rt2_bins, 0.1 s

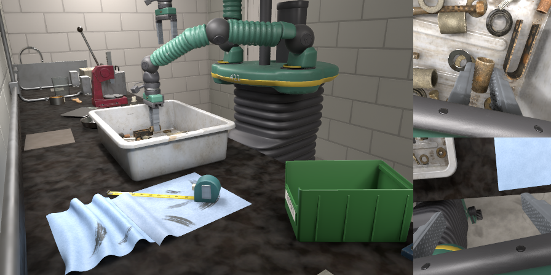R 299 -364 392, 0 0 -100, 0 -100 0, 110. L 488 -202 49, 0 0 -100, -15 -99 0, 24. Base. Camera 1120 968 420, -58 -75 -31, -78 62 -3

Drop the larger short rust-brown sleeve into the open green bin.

0 128 128 128 128 128 128 0 128 128 138 128 128 128 255 128 128 128
